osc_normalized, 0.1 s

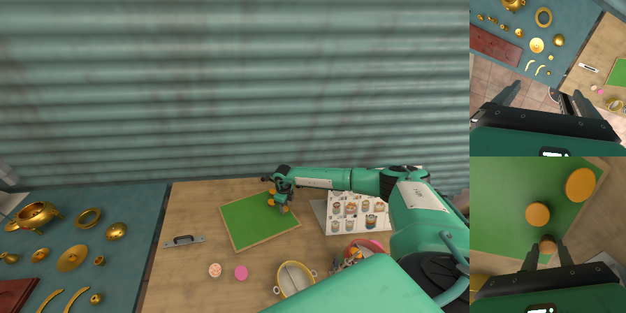R 516 -427 42, -18 -12 -98, 55 -84 0, 37. L 548 403 501, 0 0 -100, 0 -100 0, 110. Base. Head -20 40. Camera 135 -29 788, 72 -26 -65, -34 -94 0

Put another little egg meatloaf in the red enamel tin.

[-0.011, -0.009, 0.057, 0.000, 0.000, 0.000, 0.50, 0.000, 0.000, 0.000, 0.000, 0.000, 0.000, -1.00, 0.000, 0.000, 0.000, 0.000, 0.000]
